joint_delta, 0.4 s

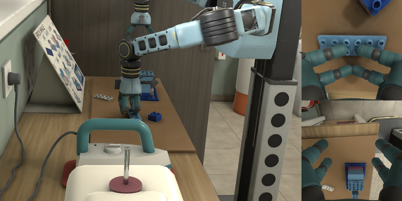R joints 109 70 -105 124 -83 89 56, 392 -260 157, 0 0 -100, -100 5 0, 77, tips 19 -46 131, 19 47 131, -19 46 131, -19 -45 131. L joints 92 54 -112 101 -93 70 143, 469 248 16, 0 0 -100, -9 100 0, 12, tips 19 14 109, 19 -14 109, -19 -5 108, -19 6 108. Torso joints 657. Base. Camera 583 1559 506, -13 -94 -31, -99 12 6

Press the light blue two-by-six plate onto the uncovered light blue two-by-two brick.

R500500500500500500500499t500500500i500500500m500500500r500500500 L548441543586530567307488t500496497i500507495m500506496r500495496 B500500500
